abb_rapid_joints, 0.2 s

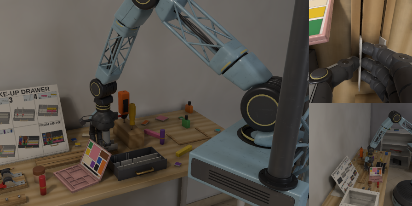R joints -7 50 -7 103 6 23 21, 745 18 45, 9 -4 -100, 91 -39 10, 0, tips 0 -13 176, 30 9 178, 0 10 178, -30 10 178. Torso joints 538. Base. Camera -289 972 782, 58 -73 -36, -78 -63 3
MoveAbsJ [-7.4,49.7,-6.5,102.8,6.4,22.7,21.0], vmax, fine, tool0;
g_MoveTo 0.0;
Set_thumb [0.0,-12.6,175.7];
Set_index [30.3,9.2,178.5];
Set_middle [0.0,10.3,177.6];
Set_ring [-30.3,10.4,178.0];
Set_torso [537.6];
Set_base [0.0,0.0,0.0];

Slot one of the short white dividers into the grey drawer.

MoveAbsJ [-7.5,49.6,-6.5,102.8,6.4,22.8,21.0], vmax, fine, tool0;
g_MoveTo 0.1;
Set_thumb [0.0,-1.9,171.0];
Set_index [30.3,2.2,175.6];
Set_middle [0.0,5.4,175.7];
Set_ring [-30.3,4.4,176.2];
Set_base [0.2,0.0,0.0];
